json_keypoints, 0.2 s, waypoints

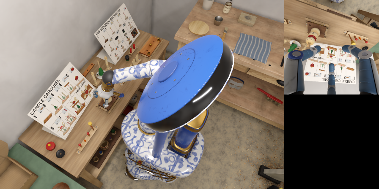R 350 54 264, 30 6 -95, 22 97 13, 64, tips 0 -40 146, 35 20 147, -35 20 146. Base. Camera -130 453 1281, 25 -45 -86, -87 -48 0
{"arm": {"points": [313.3, 46.4, 378.5, 340.5, 12.7, 258.9, 358.9, 94.4, 269.9], "thumb": [0.0, -40.3, 146.4], "index": [35.0, 20.0, 146.7], "middle": [-34.7, 19.9, 146.5]}, "base": [0.0, 0.0, 0.000]}

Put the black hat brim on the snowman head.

{"arm": {"points": [325.8, 107.9, 383.6, 360.1, 73.3, 266.1, 354.6, 157.3, 270.0], "index": [35.1, 20.1, 146.6], "middle": [-34.6, 20.0, 146.4]}, "base": [0.0, -0.1, 0.000]}
